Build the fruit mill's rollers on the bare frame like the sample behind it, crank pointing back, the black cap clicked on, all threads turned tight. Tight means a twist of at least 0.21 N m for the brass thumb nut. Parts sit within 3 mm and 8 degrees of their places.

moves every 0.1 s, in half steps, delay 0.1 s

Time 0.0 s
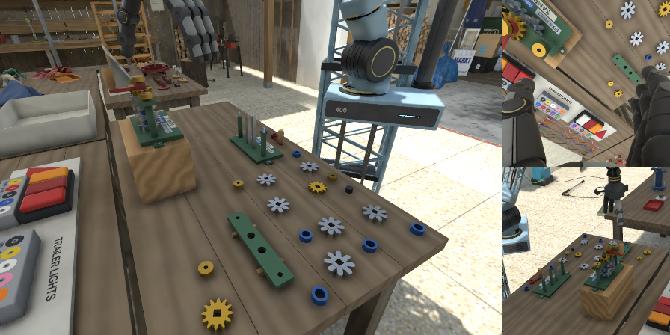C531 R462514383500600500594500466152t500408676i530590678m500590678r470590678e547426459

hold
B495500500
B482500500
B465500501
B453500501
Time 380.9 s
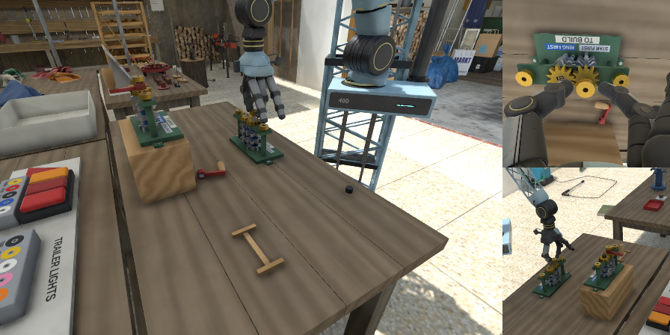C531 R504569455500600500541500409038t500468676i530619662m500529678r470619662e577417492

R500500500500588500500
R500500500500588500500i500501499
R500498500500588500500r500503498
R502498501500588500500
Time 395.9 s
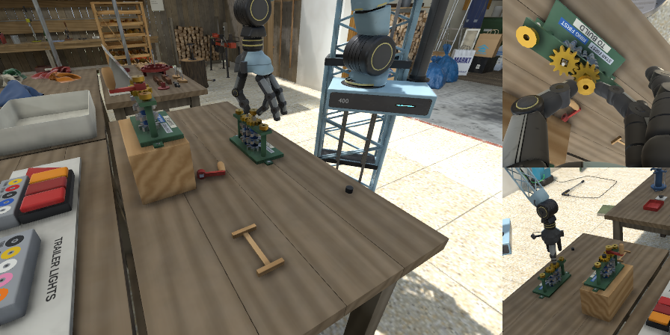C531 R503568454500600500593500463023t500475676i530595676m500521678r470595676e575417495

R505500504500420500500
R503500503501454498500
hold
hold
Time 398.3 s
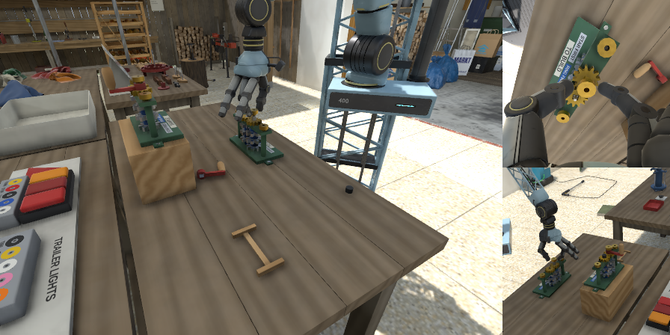C531 R504568455500600500438500422037t500469676i530624657m500529678r470624657e579417489

R500500500500588500500
R499500502500588500500
R500498500500588500500
R501500498500588500500
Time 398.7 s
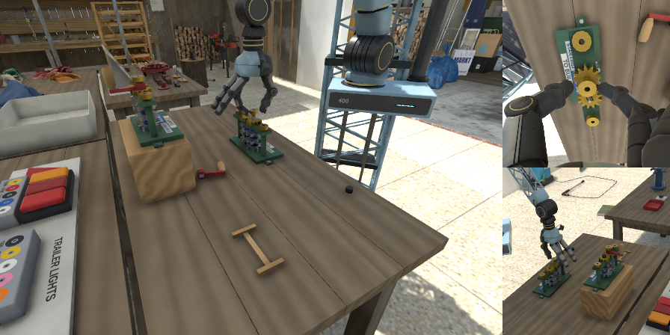C531 R504568455500600500403500474037t500469676i530624657m500529678r470625657e580417487

R500500500500588500500
R500500500500590500500
R500500500500592500500
R500500500500592500500
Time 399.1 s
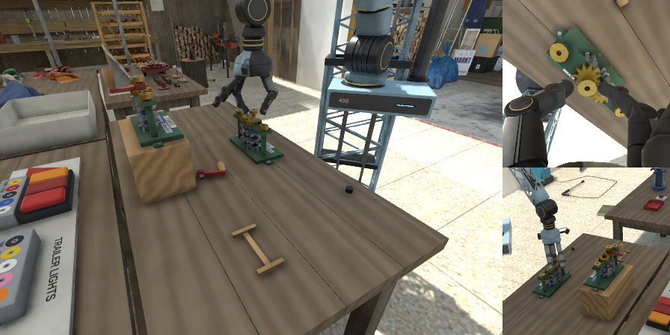C531 R504568455500600500407500537037t500469676i530624657m500529678r470625657e581417485

R500500500500592500500
R500500500500592500500
R500500500500592500500
R500500500500590500500
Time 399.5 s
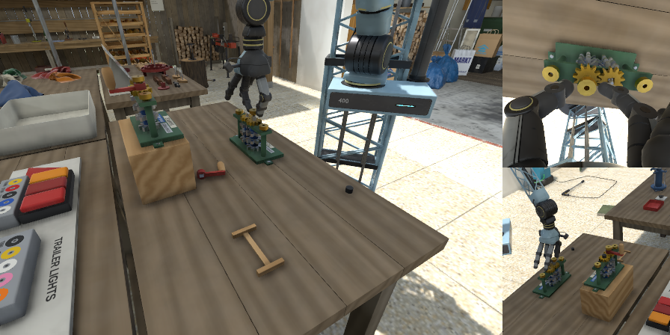C531 R504568455500600500450500587037t500469676i530624657m500529678r470625657e582418482

R502500501500566500500
hold
R500500500500506500500
hold
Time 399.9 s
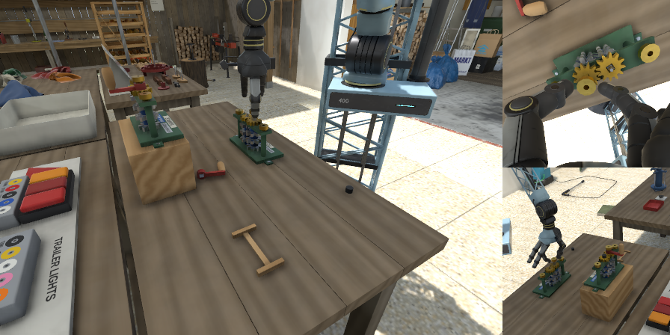C531 R504568455500600500494500600037t500469676i530624657m500529678r470625657e583418480

hold
R500500500502498501500t500503500m500496500
R499500502500496500500t500504500
R499500502500494500500t500504500m500495500
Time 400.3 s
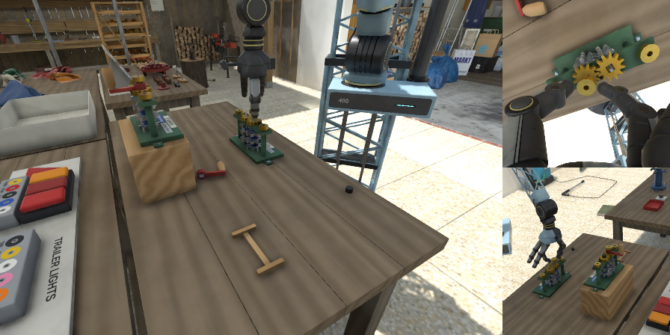C531 R504568455500600500494500600034t500470676i530624657m500527678r470625657e583418479

Rt500504500m500495500
R500498500500496500500t500504500m500496500
R501498498500494500500t500504500m500499500
R500500500500482500500t500502499i500499501m500494498r500499501
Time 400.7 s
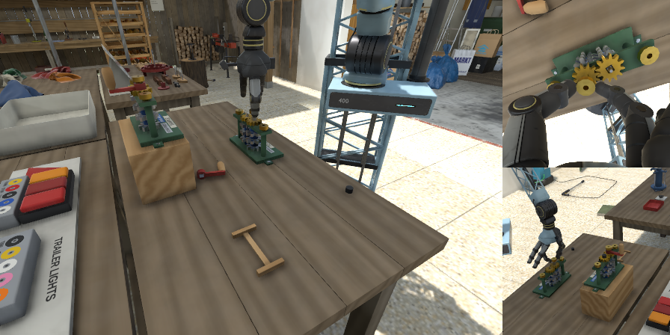C531 R504568456500600500490500600027t500474676i530624657m500523678r470625657e583418480

R500500500500464500500t500507498i500497503m500486495r500494505
R500500500500442500500t500511496i500494505m500479492r500493506
R501500498500422500500t500511496i500492506r500492506
R501500498500412500500t500512496i500492506m500480492r500492506
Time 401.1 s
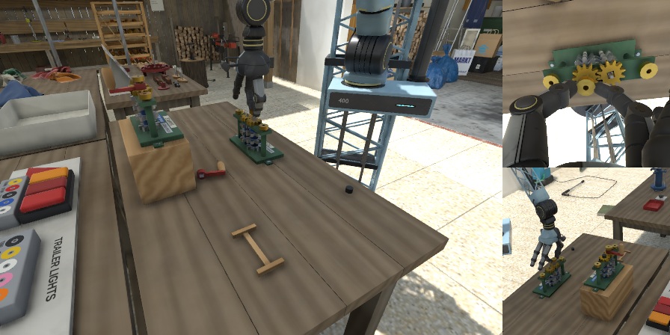C531 R504568456500600500460500592023t500475675i530620660m500521677r470619661e582418481

R501498498500408500500i500492506r500492506
R501498498500408500500i500492505r500492505
R503498499500408500500i500492505r500492505
R503498497500410500500i500492505m500479492r500492505
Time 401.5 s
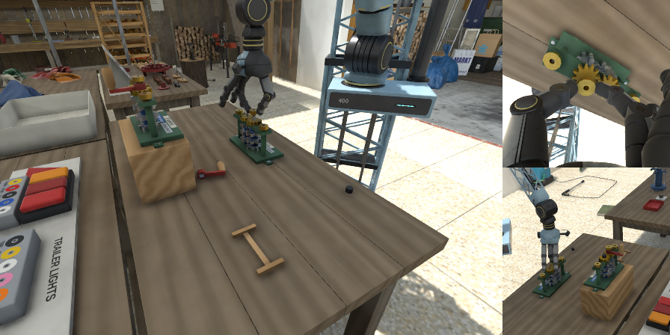C531 R504568456500600500412500548022t500476675i530610667m500522678r470609668e581417484

R503498497500410500500i500493504r500492505
R503498497501410498500i500493504r500492504
R503500497501410498500i500493504r500493504
R503500497499412497500i500494503r500494503
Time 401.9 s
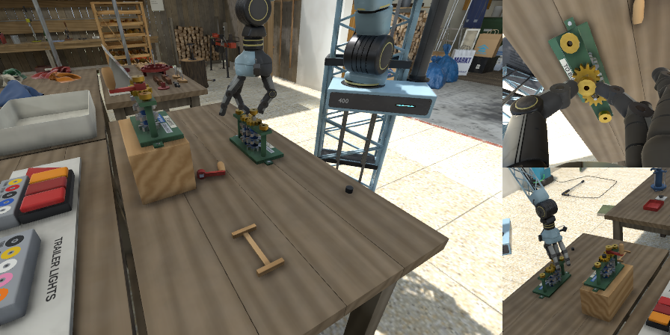C531 R504568456499600501401500485022t500477675i530602672m500522678r470600674e580417486

R505498498498412499500i500494503
R505500498500410500500
R505500498500410500500
R505500498501412498500
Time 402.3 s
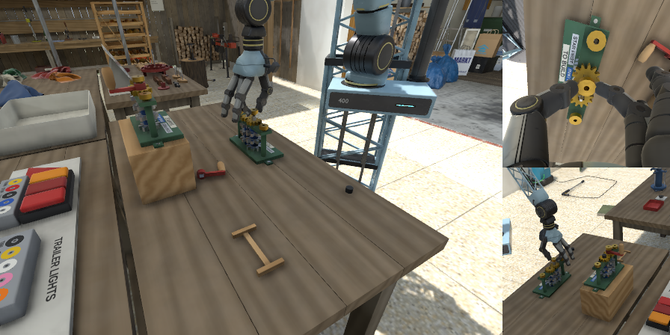C531 R503568455499600500429499429022t500476675i530595676m500522678r470595676e579417488

R505498498501412498500
R505500498501410498500
R505500498501410498500
R507500499501412498500
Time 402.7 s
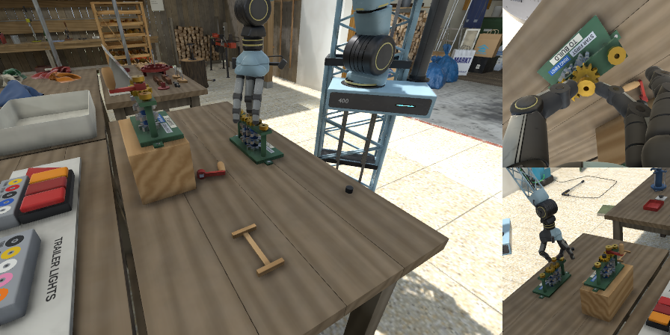C531 R503568455500600500486500401022t500476675i530595676m500521678r470595676e578417490

R506500501500412500500
R506500501500410500500
R506500501501410498500
R506500501501412498500
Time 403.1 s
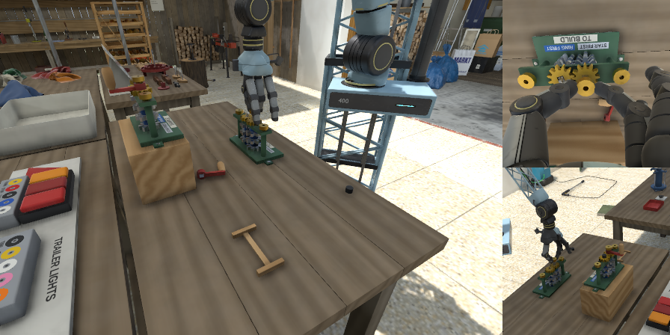C531 R503568455499600500548500412022t500475675i530595676m500521678r470595676e577417492

R506500501501412498500
R504500502500412500500
R504500502500410500500
R504500502500410500500
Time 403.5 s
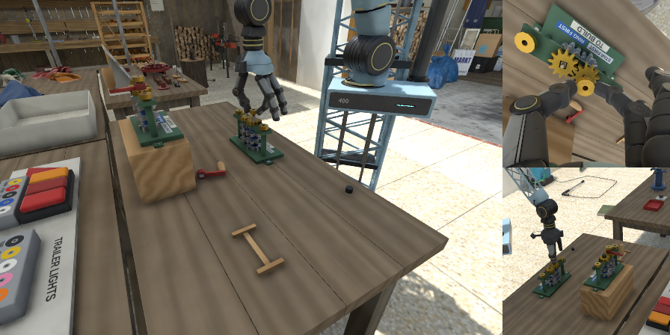C531 R504568455500600500591500458022t500475675i530595676m500520678r470595676e576417494

R502500501500412500500
R502500501501426498500
R502500501500458500500
R500500500500486500500
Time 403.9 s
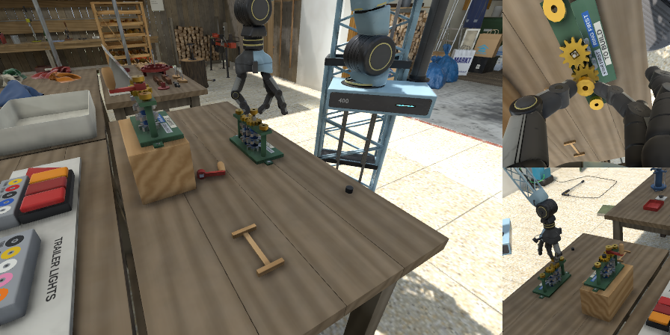C531 R504568455500600500599500514022t500475675i530595676m500520678r470595676e575417496

hold
hold
R502492501
R502486501
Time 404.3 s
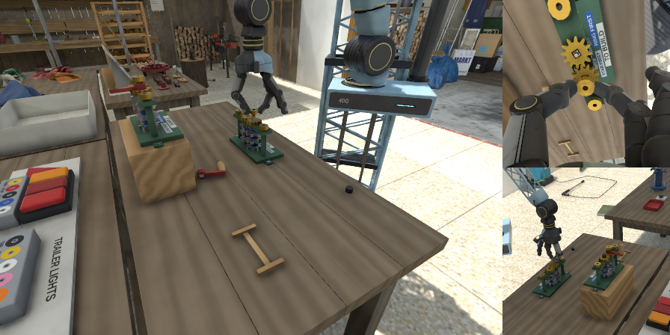C531 R504568455500600500599500516022t500475675i530595676m500520678r470595676e575417497

R500484500
R500486500
R500490500
hold
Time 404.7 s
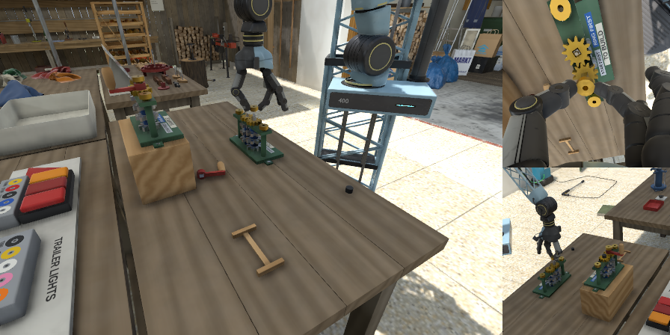C531 R504565455500600500599500515022t500475675i530595676m500520678r470595676e577416497

hold
hold
R501480498
R508462493500502500500
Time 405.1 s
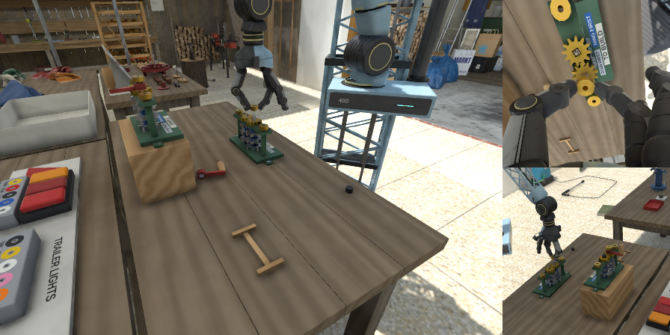C531 R504565455500600500599500515022t500475675i530595676m500520678r470595676e577416497

R527466475500508500500
R549488454500514500500
R562516440500518500500
R568536436500518500500
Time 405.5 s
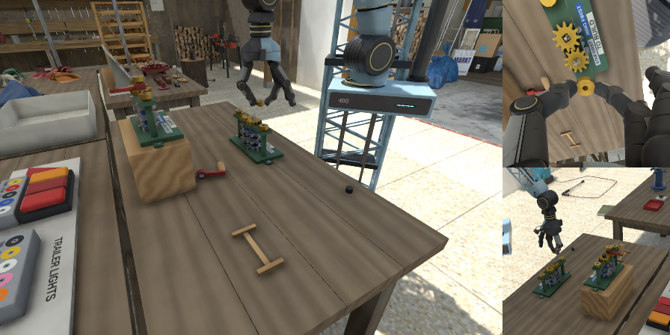C531 R511560448500600500600500509022t500475675i530595676m500520678r470595676e583415498

R568546436500518500500
R569546435500518500500
R571544435498520499500
R568546436499520497500
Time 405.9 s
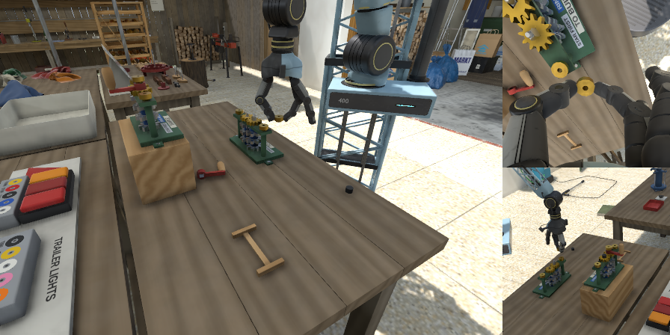C531 R525569435499600500600501495022t500475675i530595676m500520678r470595676e583416492

R565550439499518497500
R562556440500516500500e470516454
R557566447500514500500
R548578458498512499500
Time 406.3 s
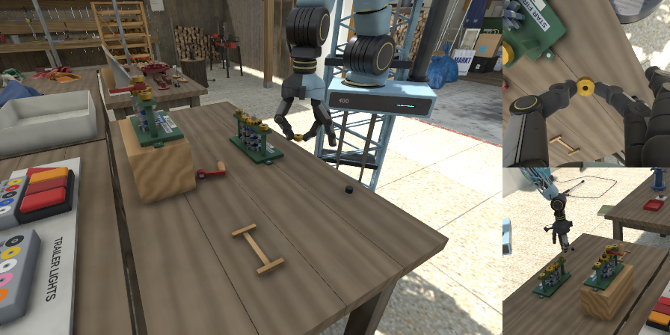C531 R539580423500600501598500482022t500475675i530595676m500520678r470595676e578418483

R529586476498508499500
R511584490
R501568498
R500548500
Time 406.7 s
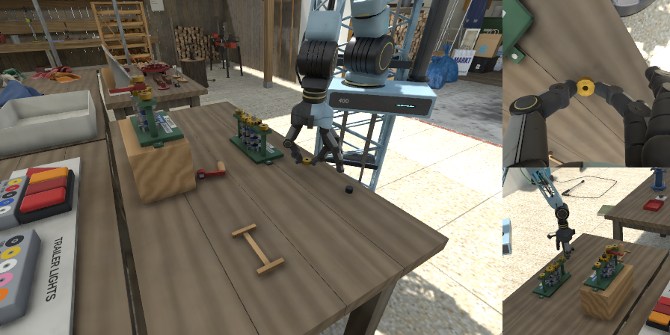C531 R544597418500600501597500477022t500475675i530595676m500520678r470595676e569425469

R499530502t500513496m500481493
R499522502
R499512502
hold
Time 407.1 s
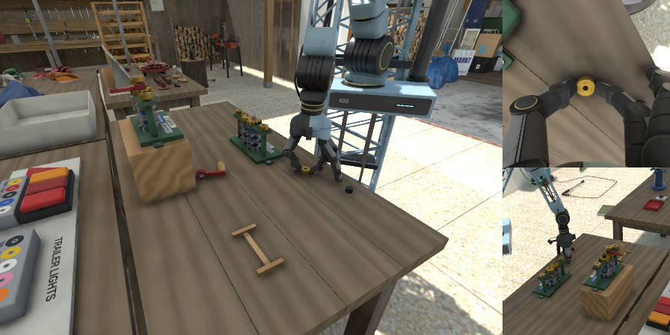C531 R544604418500600500597500477022t500475675i530595676m500521678r470595676e564429463

hold
R500504500t500509497m500485494
Rt500503499m500495498
Rt500499500m500501500
R500500500
R500486500t500499500
R500470500t500499500m500501500
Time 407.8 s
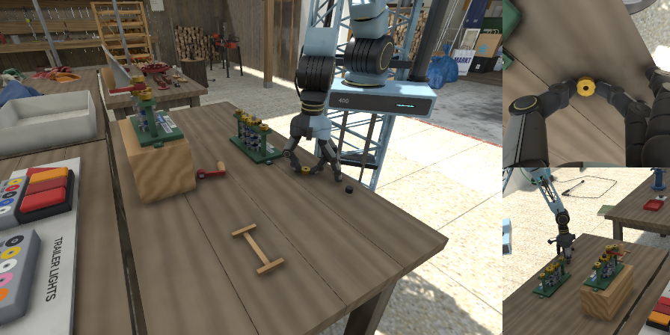C531 R544603418500600500597500477025t500474675i530595676m500523678r470595676e564429463

R500462500t500497500m500502500
R500466500t500492500i500510495m500508500r500510495
R500480500t500494500i500517491m500507500r500517491
R500492500i500517490r500519489
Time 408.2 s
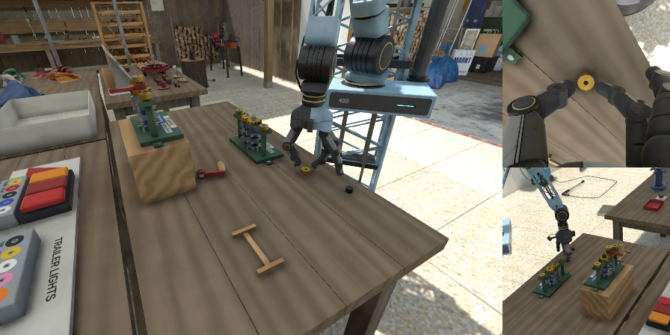C531 R544597418500600500597500477031t500471675i530597675m500526678r470597675e567426468

Rt500499500i500516489r500515490
Ri500513490r500510492
Rm500501500r500506495
Rt500491504i500505496m500509503r500505496
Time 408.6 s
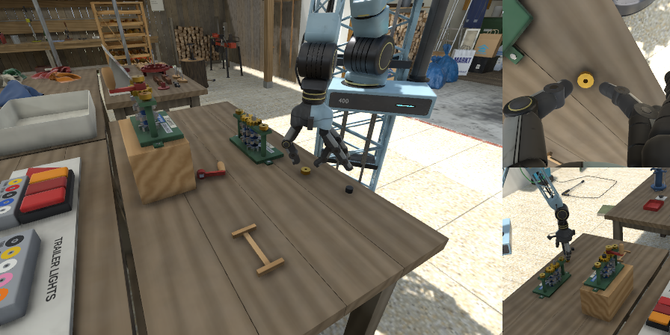C531 R544596418500600500597500477040t500467676i530618662m500530678r470618663e568426469

Rt500472506i500503498m500528505
Rt500453504i500503498m500545503r500505496
Rt500450497m500544498r500503497
Rm500533494r500502498
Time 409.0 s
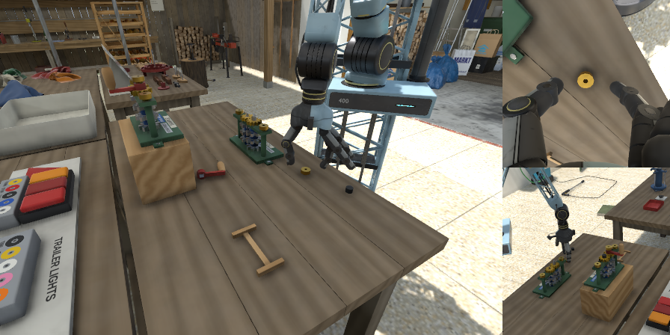C531 R544596418500600500597500477091t500443682i530624657m500557684r470623659e568426469

Rr500503497
Rt500491497
Rt500496498
R500496500t500500499m500498500r500503497
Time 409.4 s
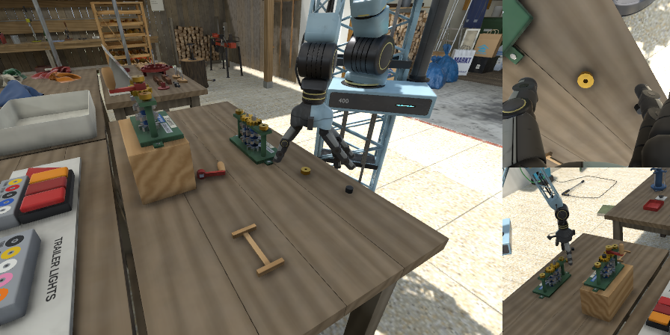C531 R544596418500600500597500477152t500409677i530625657m500589678r470622659e568426469

R496476500t500505499m500494500
R484456502t500507499m500491500
R451452506t500509500m500490500r500503497
R419464510t500510500m500490500
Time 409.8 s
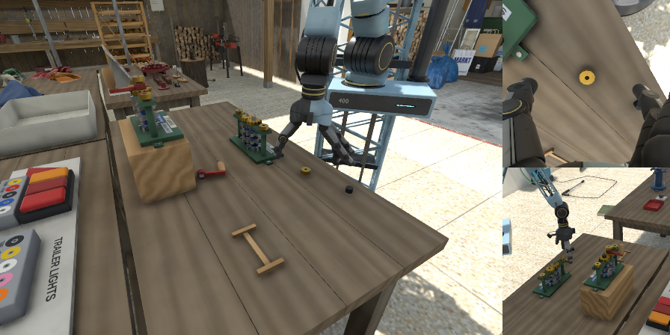C531 R543592418500600500597500478147t500413676i530625657m500583678r470621660e570424472

R397484510t500509500m500490500
R391498512t500508500m500490500
R389504512t500507500m500489500
R387504513t500506500m500489500
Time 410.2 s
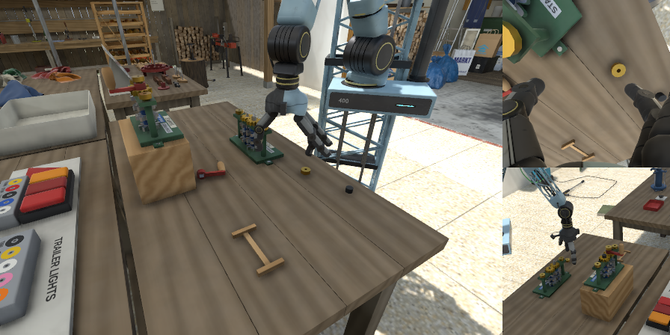C531 R524587420501600500597499478123t500424676i530625657m500570678r470621660e563425477

R389504512t500507499m500489500
R391506512t500508499m500489500
R398510511t500508499m500489500
R410512510t500509500m500489498
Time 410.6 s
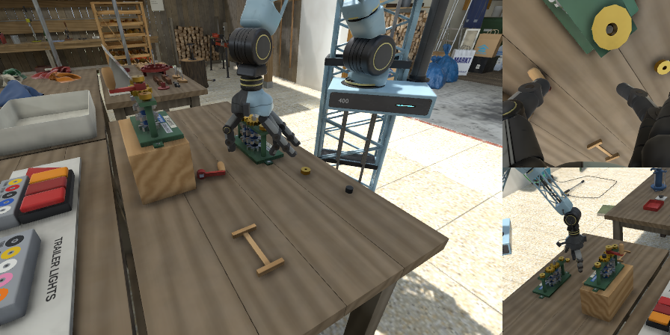C531 R501588422501600500597499477101t500432676i530625657m500557678r470621660e551431478

R431516506t500509500m500488493
R447518505t500510500m500489488e472522489
R458520505t500510500m500490485
R461522504t500509500m500496492
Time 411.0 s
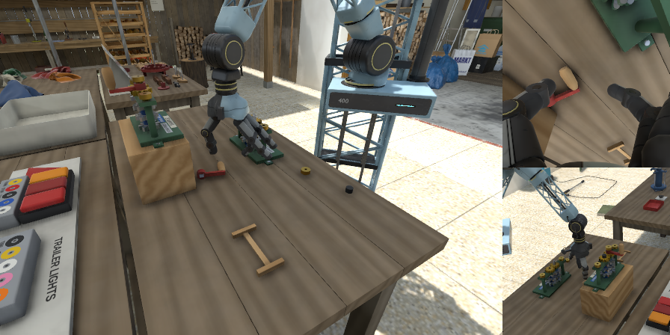C531 R485591424501600500597499477076t500442676i530625657m500541671r470621660e542437478

R465522504t500509496m500496494
R472520503t500510490m500497497
R484510502t500511486m500497498
Rt500511486
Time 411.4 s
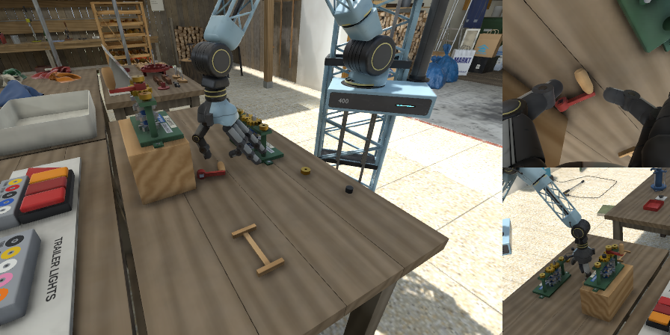C531 R478596425501600500597499477057t500454672i530625657m500534661r470621660e536441476

R500500500t500503493
Rt500501496
Rt500500498
R500502500t500502499
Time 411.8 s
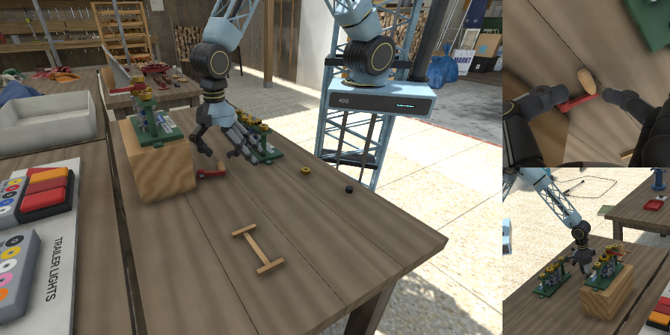C531 R477596425500600500597500477046t500463659i530625657m500533660r470621660e536441476

R501514498t500500503i500499501m500496499r500503497
R502530496t500499501i500500499m500499500r500504496
R502536496t500500501i500499500m500499499r500504496
R503534499t500502499i500501499m500502501r500503497
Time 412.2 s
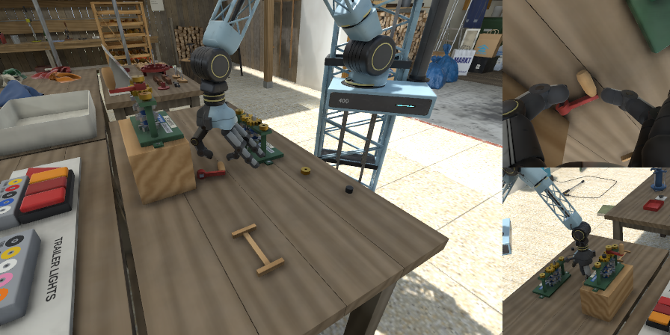C531 R477599424500600500597500477044t500463659i530624658m500531660r470620661e534443475

R503530499
R501526498r500503497
R500524500r500503497
R500522500r500503497
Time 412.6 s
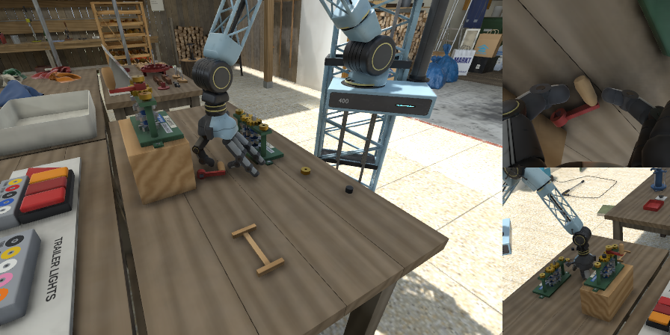C531 R477606424500600500597500477044t500465658i530625656m500532660r470619662e531446473

R500514500r500506494
Rr500507494
Rr500507493
Rr500507494
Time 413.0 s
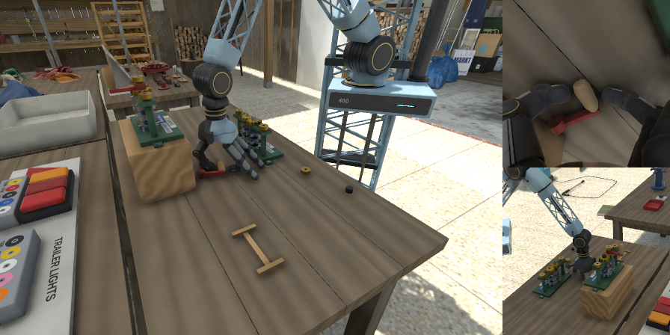C531 R477608424501600500597499477044t500465658i530625656m500532660r470620661e530448472

Rt500503500m500498500r500503497
Rt500506500m500495500
Rt500506500
Rt500505500m500495500
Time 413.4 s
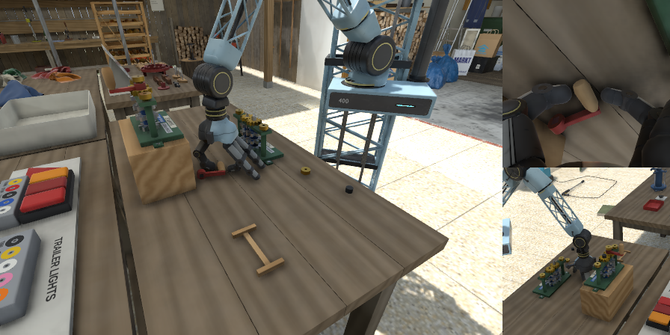C531 R477608424500600500597500477038t500468658i530625656m500530660r470622660e530448472

Rm500496500
Rt500503500m500496500
Rm500496500
Rt500503500m500496500
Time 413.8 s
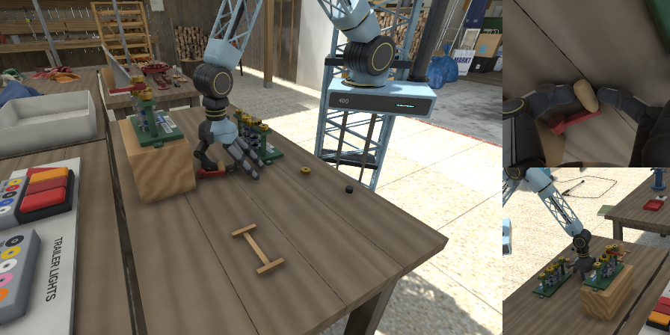C531 R477608424500600500597500477030t500472658i530625656m500525660r470621660e530448472

Rt500503500m500496500
Rt500499500m500500501
Rt500502499i500496503m500495498r500501499
Rt500505497i500493506m500491495r500498502
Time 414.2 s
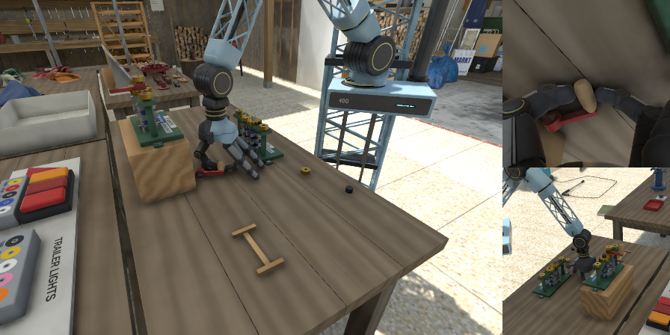C531 R477608424500600500597500477026t500473658i530625657m500522660r470621660e530448472

Rt500509496i500493506m500486493r500494505
Rt500508497i500492506m500489495r500491507
Rt500508498i500492506m500490497r500490508
Ri500492506m500489497
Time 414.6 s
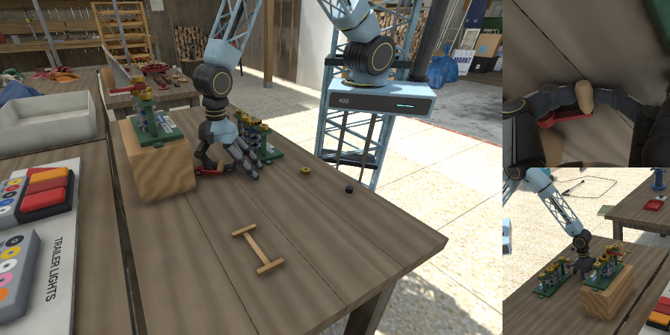C531 R478608424501600500597499477019t500476656i530618662m500518658r470618663e530448472

Rt500508497i500492506m500488495r500491506
R499502502t500509496i500492505m500487494r500491506
R499494502i500492505
R497484501i500492505r500492505
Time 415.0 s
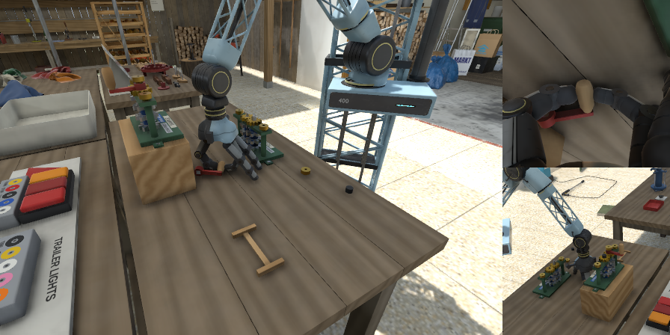C531 R478608424502600499597498477018t500477657i530614665m500518659r470614666e529448473

R499476502i500492505m500486494r500492505
R502468501i500492505r500492505
R505464498506500501500i500492505r500492505
R507464494512500499500i500491504r500493504
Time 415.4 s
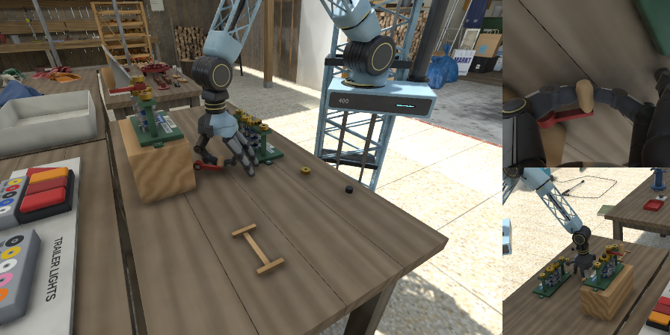C531 R478603424501600500597499477018t500477657i530604672m500518660r470604672e532445474

R508470493516498498500
R511478494519498497500i500495502
R515484491524498495500
R521488488531498494500
